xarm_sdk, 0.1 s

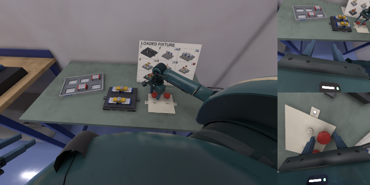R 440 -324 30, 0 0 -100, 99 10 0, 60. L 359 278 201, 61 -56 -56, -67 -74 0, 54. Base. Head -26 50. Camera 99 -34 569, 58 -28 -76, -44 -90 0
right.set_servo_cartesian([440.3, -324.4, 30.3, -179.9, -0.2, 96.0])
right.set_gripper_position(463)
left.set_servo_cartesian([358.6, 277.9, 200.9, 179.7, -56.2, -42.1])
left.set_gripper_position(415)
base.move(0.0, 0.0, 0.0)
head.move(-26.2, 49.8)

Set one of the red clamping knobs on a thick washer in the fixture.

right.set_servo_cartesian([440.0, -324.2, 28.6, -180.0, -0.3, 96.0])
right.set_gripper_position(231)
left.set_servo_cartesian([358.6, 277.8, 201.0, 179.7, -56.1, -42.2])
base.move(0.0, 0.2, 0.0)
head.move(-26.1, 49.8)
